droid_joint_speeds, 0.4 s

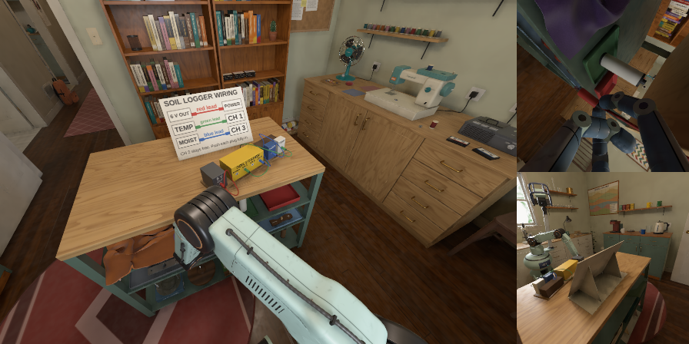R joints -23 61 90 -89 66 163, 546 27 660, 46 -77 -45, 17 -43 89, 14, tips 0 28 101, 8 -1 141, -8 -2 141. Torso joints 155. Base. Camera 54 168 1413, 65 -38 -66, -51 -86 0

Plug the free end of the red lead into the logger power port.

[-0.04, -0.14, 0.16, 0.25, -0.07, 0.00, 0.88, 0.000, 0.000, 0.000, 0.000, 0.000, 0.000, 0.000, 0.000, 0.000, 0.000, 0.000, 0.000, 0.000]
